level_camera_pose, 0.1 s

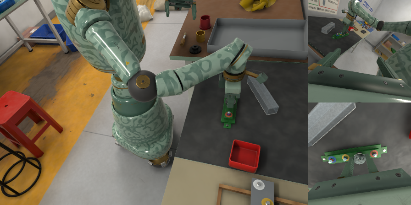R 167 636 535, 0 100 0, -24 0 -97, 35. L 33 483 933, -3 28 -96, -95 -31 -6, 110. Base. Camera 682, -14 74 66, 98 18 0
R542659384500600500476500403035 L508621483497528404405469494110 B500500500

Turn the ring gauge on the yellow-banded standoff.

R542659384500600501434500425025
